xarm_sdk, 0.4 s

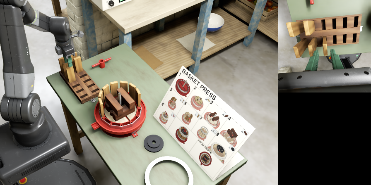R 367 254 161, 0 0 -100, 0 -100 0, 30. Base. Camera -5 -865 1210, 39 54 -75, 82 -58 1
arm.set_servo_cartesian([366.9, 253.7, 161.5, 179.9, -0.1, -0.1])
arm.set_gripper_position(231)
base.move(0.0, 0.0, 0.0)

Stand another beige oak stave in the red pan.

arm.set_servo_cartesian([366.4, 252.1, 154.9, 179.9, 0.0, 0.0])
base.move(-0.1, 0.0, 0.0)
